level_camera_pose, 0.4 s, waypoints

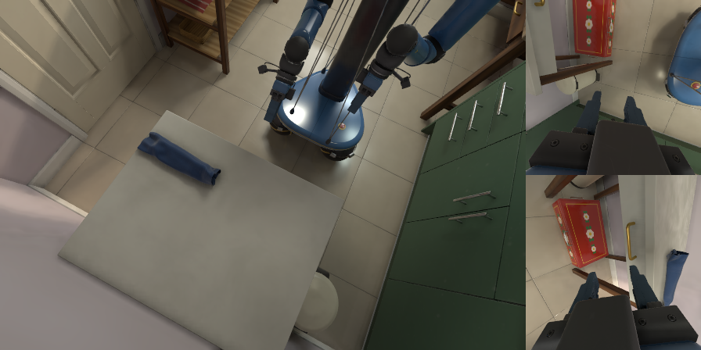R 88 741 447, -30 68 -66, -27 -73 -63, 53. L 371 685 469, -20 93 -32, 49 38 79, 40. Base. Camera 1521, 8 95 30, 100 -8 0
R522685362470568434473427437053 L593671367480593468549538579040 B500500500

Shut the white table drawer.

R528678377475577441470436429059 L593671367480593469549537579040 B501500500
